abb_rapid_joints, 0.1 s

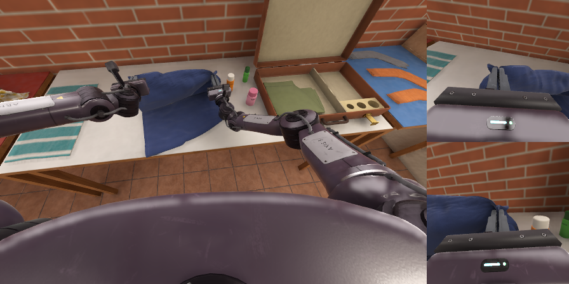R joints 64 10 -119 45 50 -29 -92, 767 -29 128, 96 24 15, 24 -97 0, 4. L joints 106 64 -127 116 -9 -61 -63, 631 296 229, 92 24 -31, 25 -97 0, 3. Torso joints 698. Base. Camera 122 -1 611, 48 -2 -88, -4 -100 0
T_ROB_R: MoveAbsJ [63.6,9.6,-118.6,44.9,49.8,-28.9,-92.2], vmax, fine, tool0;
T_ROB_R: g_MoveTo 3.9;
T_ROB_L: MoveAbsJ [106.2,63.6,-126.8,116.3,-8.7,-60.9,-63.1], vmax, fine, tool0;
T_ROB_L: g_MoveTo 3.4;
Set_torso [697.8];
Set_base [0.0,0.0,0.0];

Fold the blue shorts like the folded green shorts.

T_ROB_R: MoveAbsJ [63.7,11.3,-119.2,48.5,50.8,-30.1,-93.7], vmax, fine, tool0;
T_ROB_R: g_MoveTo 0.0;
T_ROB_L: MoveAbsJ [102.8,65.4,-128.6,119.3,2.4,-63.6,-71.8], vmax, fine, tool0;
T_ROB_L: g_MoveTo 0.0;
Set_torso [698.9];
Set_base [-0.2,-0.3,0.0];
